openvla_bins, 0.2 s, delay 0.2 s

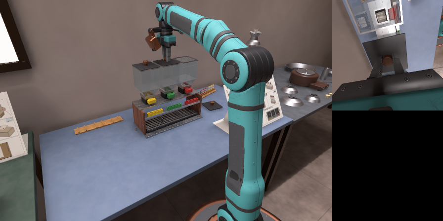R 2 -278 1045, 2 86 50, 53 42 -73, 26. Base. Camera 668, -1 -86 -50

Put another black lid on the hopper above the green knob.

129 128 129 128 128 128 117 128 128 128
